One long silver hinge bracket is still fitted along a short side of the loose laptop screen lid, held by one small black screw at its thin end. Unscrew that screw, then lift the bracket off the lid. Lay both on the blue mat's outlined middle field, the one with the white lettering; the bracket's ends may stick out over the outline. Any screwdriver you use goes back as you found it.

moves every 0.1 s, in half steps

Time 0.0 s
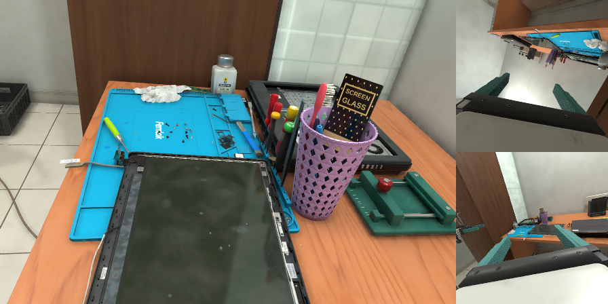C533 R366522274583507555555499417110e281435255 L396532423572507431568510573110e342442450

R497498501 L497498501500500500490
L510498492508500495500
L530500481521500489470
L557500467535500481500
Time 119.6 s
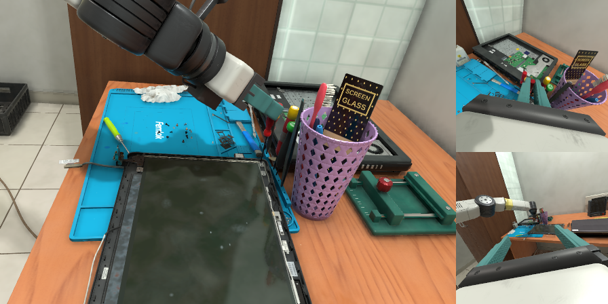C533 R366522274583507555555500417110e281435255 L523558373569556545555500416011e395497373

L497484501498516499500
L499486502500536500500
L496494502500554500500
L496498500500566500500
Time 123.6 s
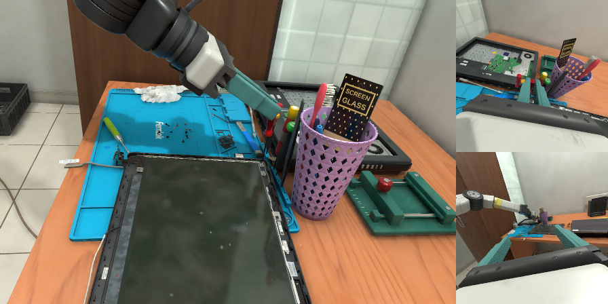C533 R365521274583507555555499417110e281435255 L523558373582554516518501402011e393484398

L495506501496464502500
L494506499497462501500
L495506497499462502500
L497504498499464502500
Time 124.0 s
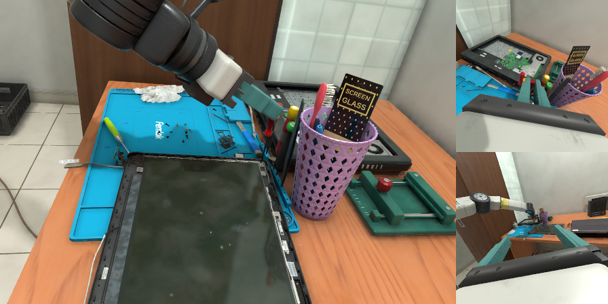C533 R365522274583507555555499417110e281435255 L523558373574555538545501411011e395491384

L494502499497468501500
L493494500
L494488499498500499500
L496486502498520499500
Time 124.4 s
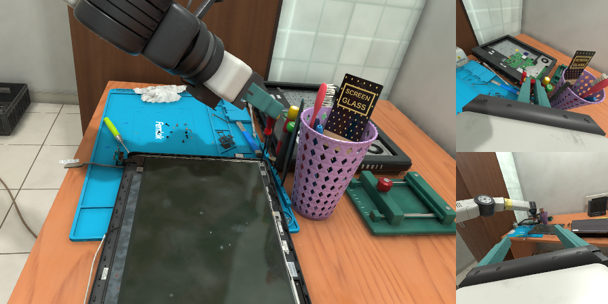C533 R366522274583507555555499417110e281435255 L523557373572555543551500414011e395496375

L497490501498538499500
L499494502499556502500
L498498499499566502500e485456610
L498498499499570502500e482476603
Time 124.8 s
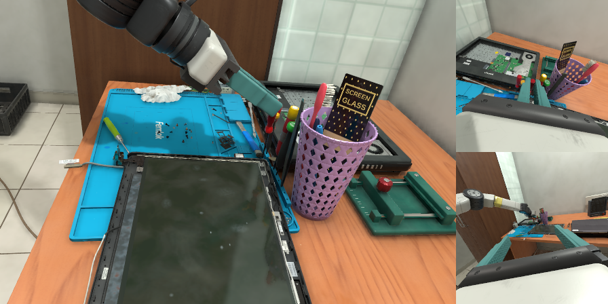C533 R365521274583507555555499417110e281435255 L523556373582556510512501401011e393483397

L496498500497566501500e483486574
L494496499498548499500e490490536
L495498497500532500500e498490503
L499500497500524500500e503484472
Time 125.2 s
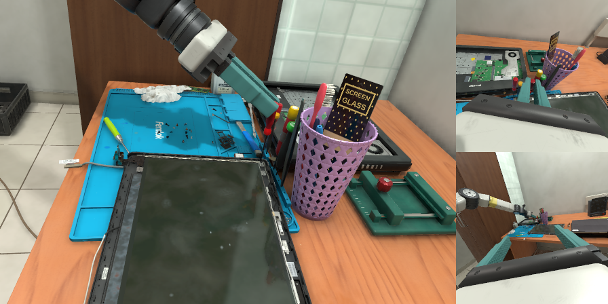C533 R366522274583507555555499417110e281435255 L523557373581556483479500402011e391480407

L500494500499520497500e505474445
L496490502499520497500e506482448
L495492501500524500500e506502471
L494498499502528501500e507524488
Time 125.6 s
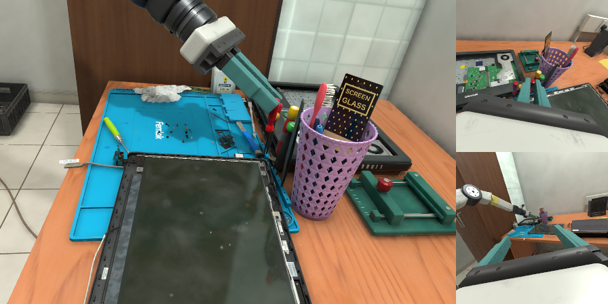C533 R366521275583507555555499417110e281435255 L523556373577555469463500407011e392476399

L494500499500530500500
L496498500500524500500
L495498501500514500500
L497496498500506500500
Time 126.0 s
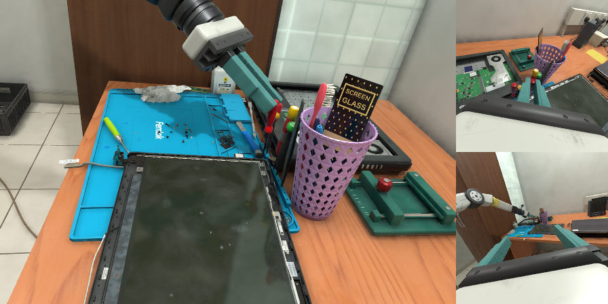C533 R366521274583507555555499417110e281435255 L522556373572556458449500414011e393482399

L497498501
hold
hold
L496506500
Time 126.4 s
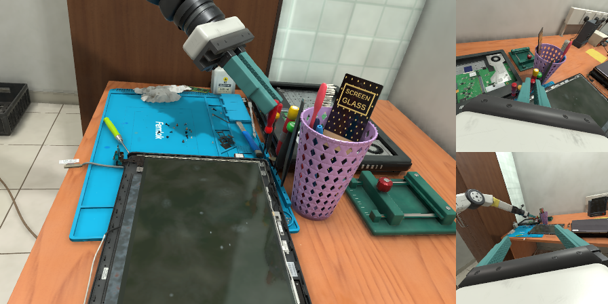C533 R366521274583507555555499417110e281435255 L523556373571556457449500414011e393482399

L496514500498496499500
L496510500499484497500
L495504501499472497500
L496506500500468500500
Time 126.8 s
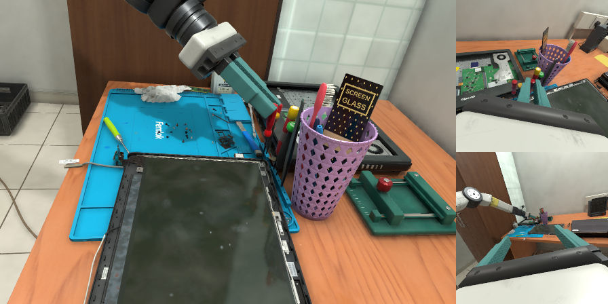C533 R365521274583507555555499417110e281435255 L523558373578554468462501408011e392479401

L494510499499470502500
L493512500498472503500
L492508502498470503500
L491506499499466502500
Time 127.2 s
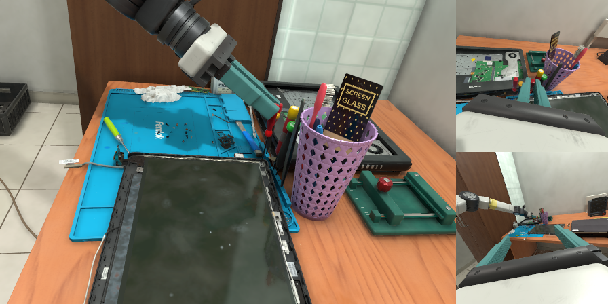C533 R365521274583507555555499417110e281435255 L523558373583554488485501401011e391483409

L490506501497464501500
L493506500496464502500
L496506500498464503500
L496506500498464503500
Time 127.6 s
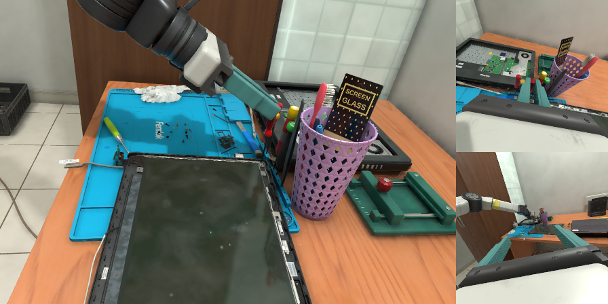C533 R366522274583507555555499417110e281435255 L523558373583554511512501401011e393486404

L494506499499464502500
L494506499499462502500
L494506499497462501500
L494506499497464501500
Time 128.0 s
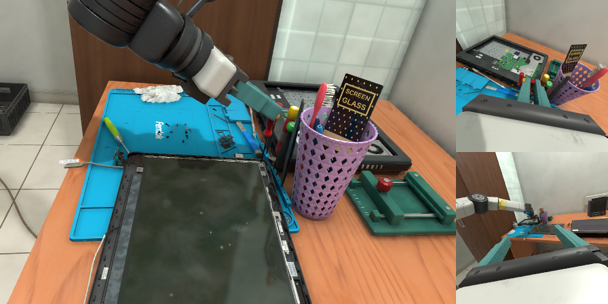C533 R365522274583507555555499417110e281435255 L523558373577554533539500408011e395490390

L496506500497464501500
L494502499497468501500
L493494500
L496488500497502501500
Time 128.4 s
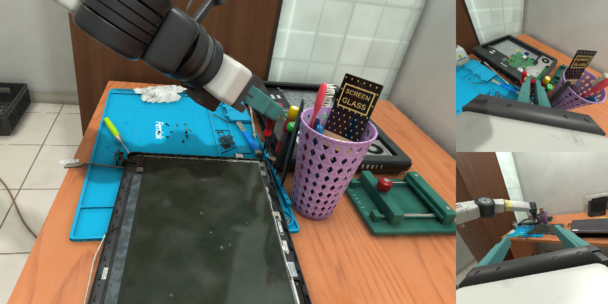C533 R366522274583507555555500417110e281435255 L522557373570555545554500416011e395498376

L499486502499522502500
L498490499500542500500e496452598
L498496503498558499500e489452622
L497498501498566499500e482460618
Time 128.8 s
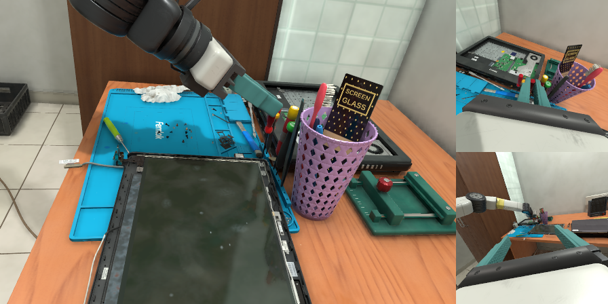C533 R365521274583507555555499417110e280435255 L523556373581555520523500403011e394488395

L497498498499570502500e479474600
L497496498499564502500
L496496500498542499500
L497494498499522497500
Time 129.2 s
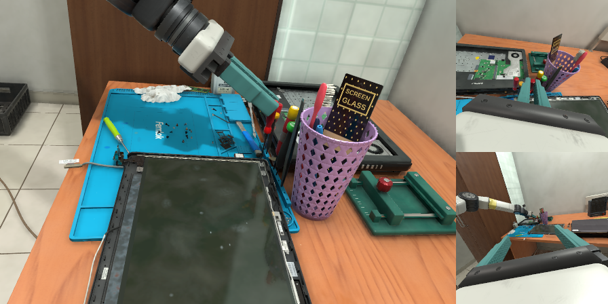C533 R366521274583507555555499417110e281435255 L522557373582555488485500401011e391484411

L497498498500512500500
L497498501500512500500
L497500498500512500500e503484476
L492514490501512503500e509472447
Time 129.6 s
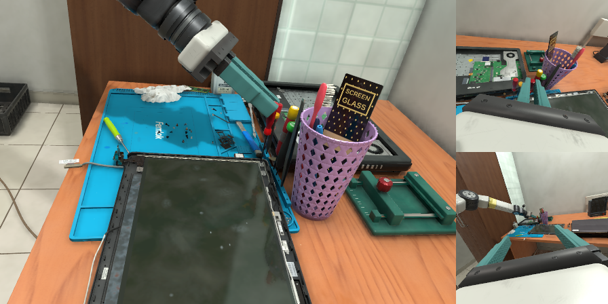C533 R366521275583507555555499417110e281435255 L522557372581555480476500403011e391481409

L491508495501512503500e511462420
L498486508499510497500e506466424
L499478509501510498500
L498488503503510499500
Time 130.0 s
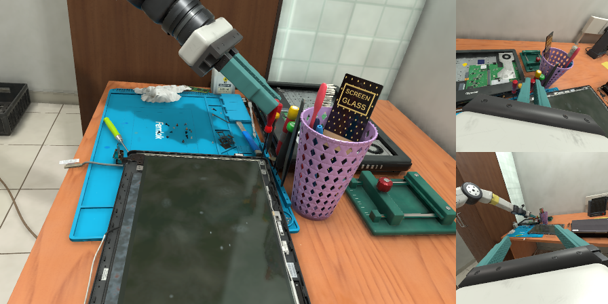C533 R366522274583507555555499417110e281435255 L523556373579555473468500405011e392474396

L496498500501518498500
L498500503498528499500
L496500502500528500500
L494500499500520500500
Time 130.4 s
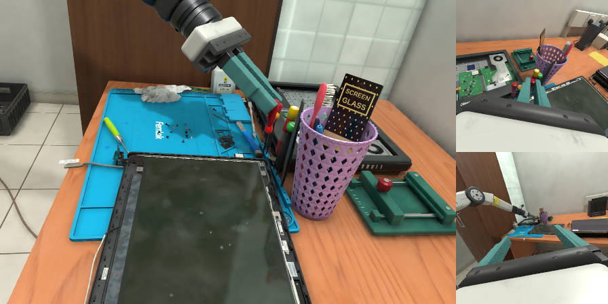C533 R366521274583507555555499417110e281435255 L523556373573555460451500413011e393480395

L496498500500510500500
hold
hold
hold
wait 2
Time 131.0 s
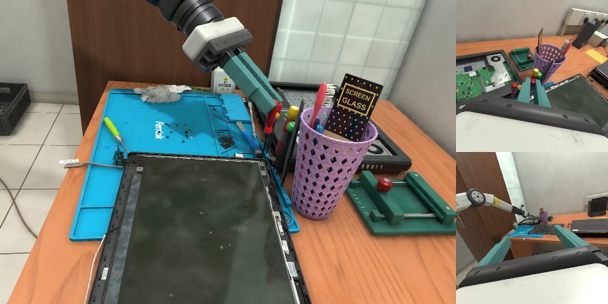C533 R366521274583507555555499417110e281435255 L523556373572555457449500414011e393482396

L495506501499500497500
L496514500499498497500
L497510501498484499500
L497504498498472499500
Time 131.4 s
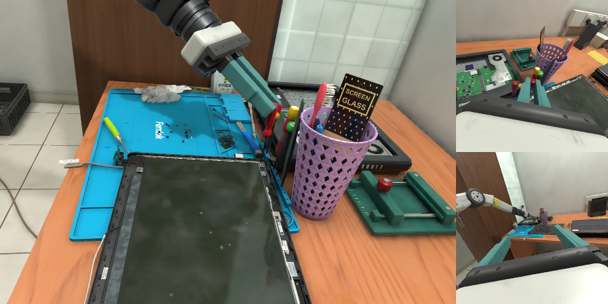C533 R365521274583507555555499417110e281435255 L523558373575554461454500411011e393481397

L495504497500474500500
L497504498499480502500
L495506497498482503500e499496497
L491508495499484502500e503488460
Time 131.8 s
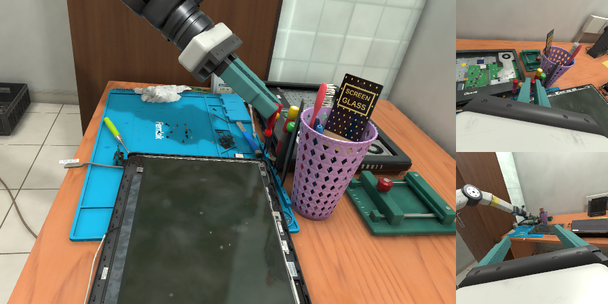C533 R365521274583507555555499417110e281435255 L523558373580554475470500405011e392477398

L490508497497480501500e503480418
L492508498499474502500e502484393
L493508496501470503500
L493508496501466503500
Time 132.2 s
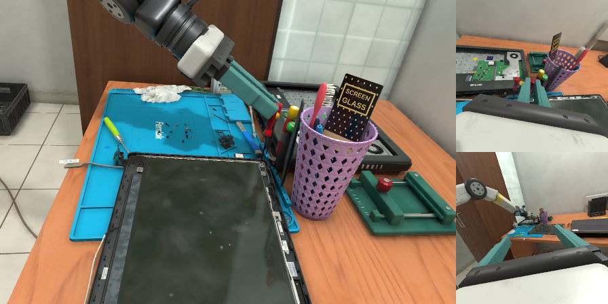C533 R365522274583507555555499417110e281435255 L523558373584553489487500401011e392473377

L494508499498464503500
L494508499498462503500
L494506499498462503500
L493506496499462502500
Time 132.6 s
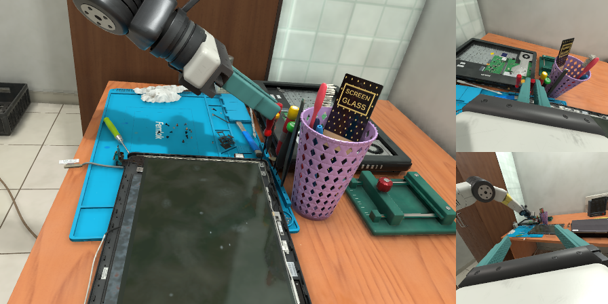C533 R365522274583507555555500417110e281435255 L523558373584553513515500401011e389478355

L495506497499462502500e496546460
L496506500496464502500
L496506500496464500500
L497508498497464501500e514558523
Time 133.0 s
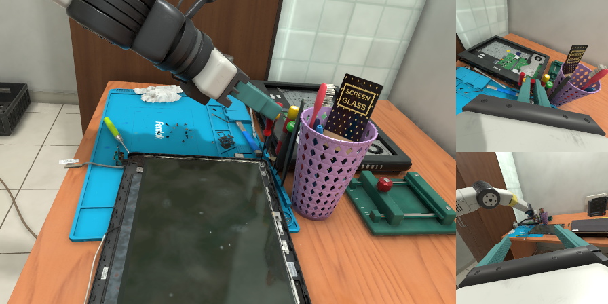C533 R365521274583507555555499417110e281435255 L522558373577553535542501409011e389487349

L497504498497466501500e519568537
L496496502494480499500e514542532
L499488502496498500500
L500486500498520499500
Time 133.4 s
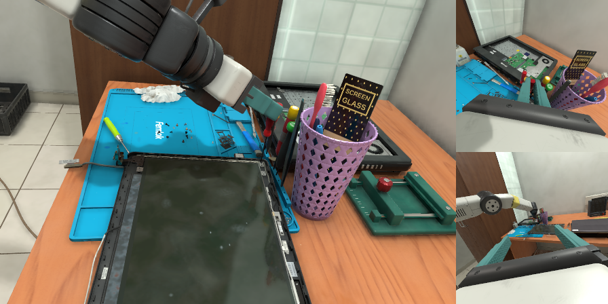C533 R366522274583507555555500417110e281435255 L523557373570554546555500416011e391493353

L499490502498538499500
L496494500498554499500
L494496499500566500500
L497498498499570502500e505476534
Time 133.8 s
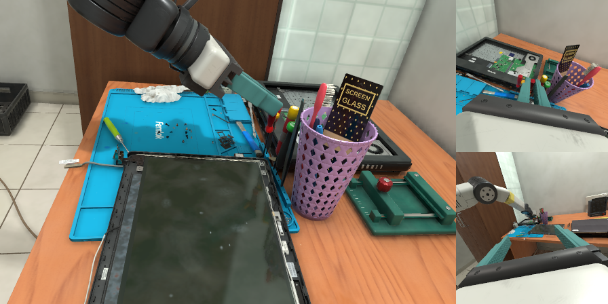C533 R365521274583507555555499417110e281435255 L523556373583553517520500402011e388479352

L497500498499570502500e520488575
L498498499500570500500e525502594
L497496501498564499500
L496496500498552499500
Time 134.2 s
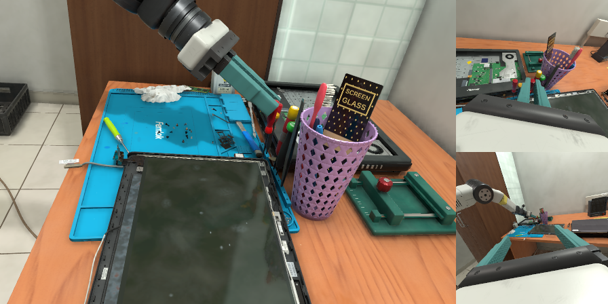C533 R365521274583507555555499417110e281435255 L523556373580554475470500405011e392478368

L497496498500540500500
L499496497500528500500
L497496501499518497500
L495498501
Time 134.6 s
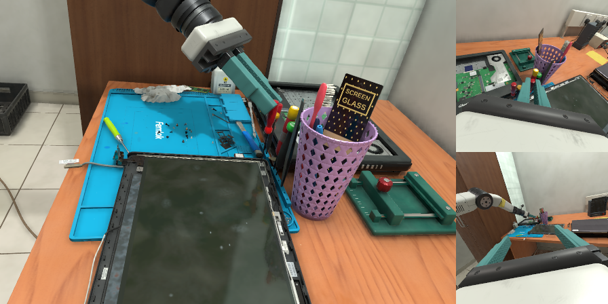C533 R366522274583507555555499417110e281435255 L522556373572554457449500414011e395485378

hold
L498496499500500500500
hold
hold
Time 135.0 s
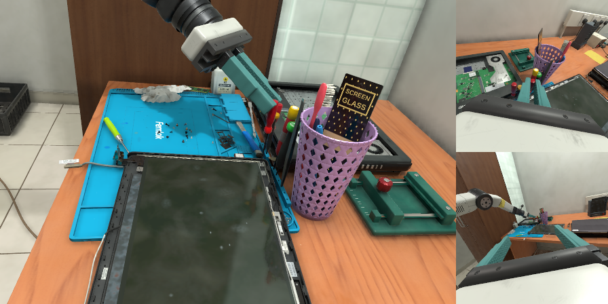C533 R366522274583507555555499417110e281435255 L522556373572554457449500414011e395486379

L491492499
L484488500500498500500
L481486507499490502500
L483490520498480503500
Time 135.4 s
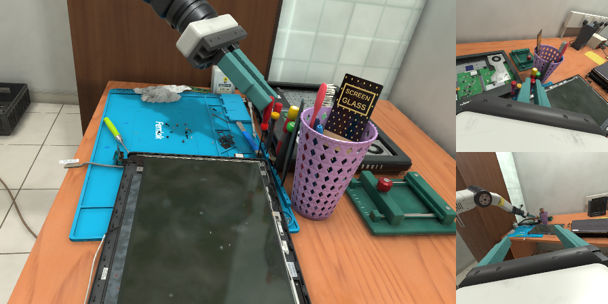C533 R366521274583507555555499417110e281435255 L520555373573554459452499412011e394481377

L487492537496468502500
L491496546495458504500
L493498550495454504500
L494500548495456504500
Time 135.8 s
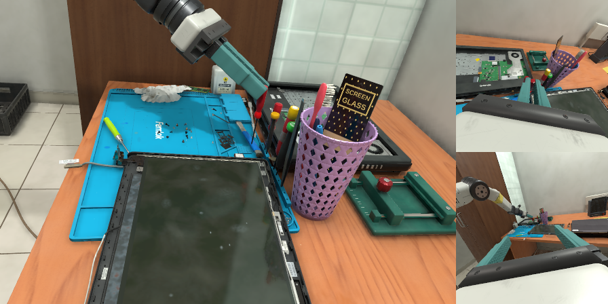C533 R365521274583507555555499417110e281435255 L519554383581555479478495403011e391472372

L502502539496466502500
L512500526499476502500
L523502516499488502500
L528504508
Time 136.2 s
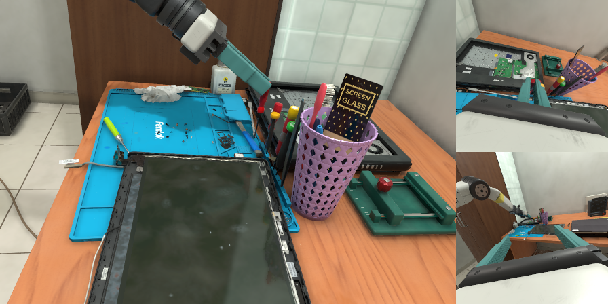C533 R365522274583507555555499417110e281435255 L521555389582556493497492400011e392473371

L519506504
L507506500
L502502501
L500502500
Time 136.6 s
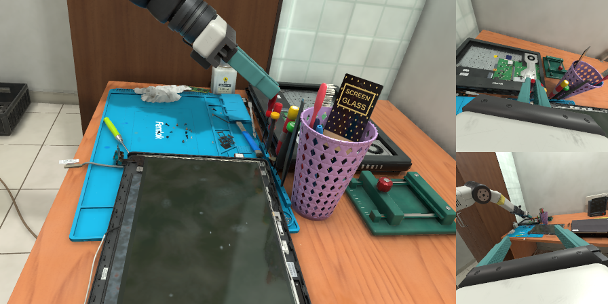C533 R365522274583507555555499417110e281435255 L525557389582556493497492400011e393478374

hold
hold
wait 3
L496500500
hold
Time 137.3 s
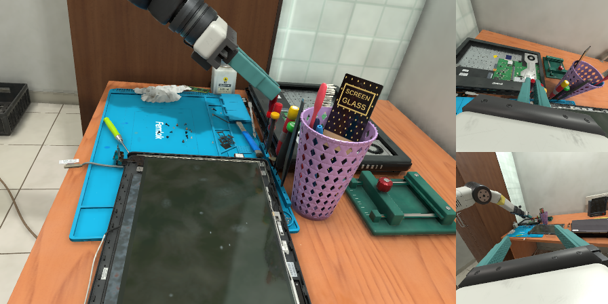C533 R366521274583507555555499417110e281435255 L525557389582556493497492400011e393478374

L497500501
L497500501
L496502500
L496502500
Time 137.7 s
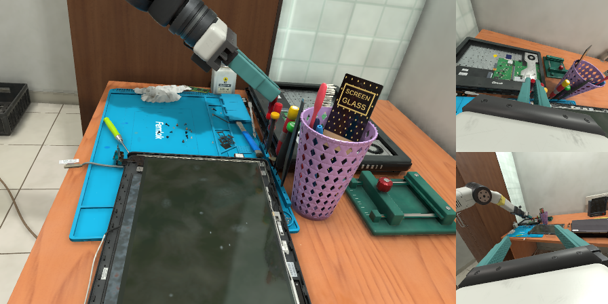C533 R366522274583507555555499417110e281435255 L525558389582556493497492400011e393479374

hold
L497500501
L497500501
hold
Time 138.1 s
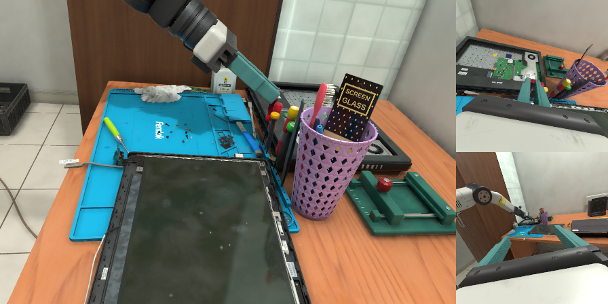C533 R366521274583507555555499417110e281435255 L525559389582556493497492400011e393479374

L496498500
hold
hold
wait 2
L496500500
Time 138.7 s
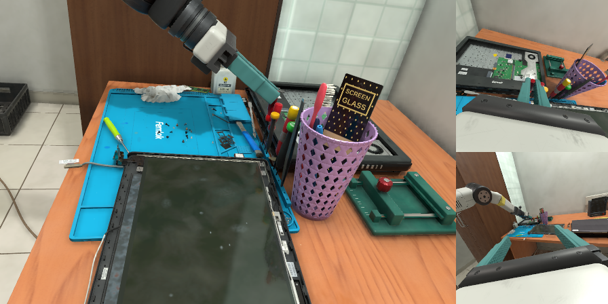C533 R366521274583507555555499417110e281435255 L525559389582556493497492400011e393479374

L496504500
L496506500
L496506500
hold
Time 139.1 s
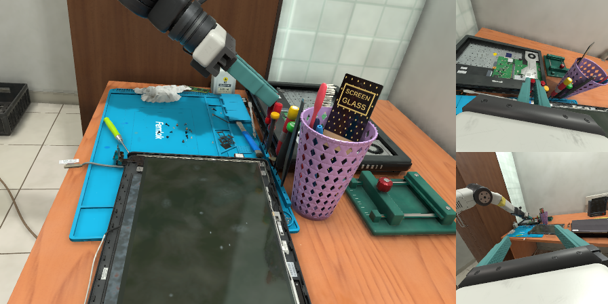C533 R365521274583507555555499417110e281435255 L525560389583556493497492400011e393480374

hold
hold
L496500500500498500510
L496498500500498500506
L496498500500500500500
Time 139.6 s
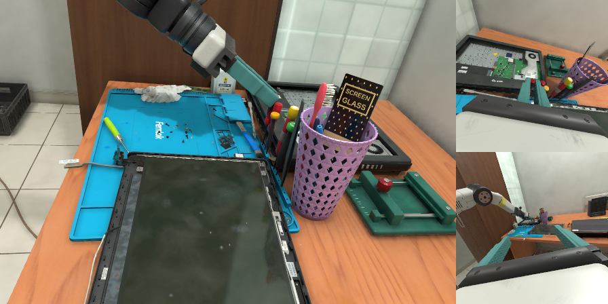C533 R366522274583507555555499417110e281435255 L525560389583556494498492400011e393480373

hold
hold
hold
hold
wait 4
